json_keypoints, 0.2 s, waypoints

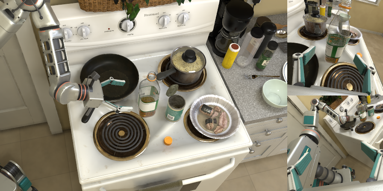R 454 -96 1354, -28 88 -39, 94 15 -32, 144. L 565 594 1068, 64 65 -42, 71 -70 -1, 117. Camera 923 -36 2185, -22 50 -84, 86 50 7
{"right": {"points": [487.1, -201.9, 1401.1, 377.4, -108.9, 1380.6, 530.7, -84.0, 1328.2]}, "left": {"points": [488.5, 516.7, 1118.8, 613.7, 545.7, 1067.9, 516.2, 642.5, 1068.6]}}

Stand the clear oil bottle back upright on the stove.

{"done": true}
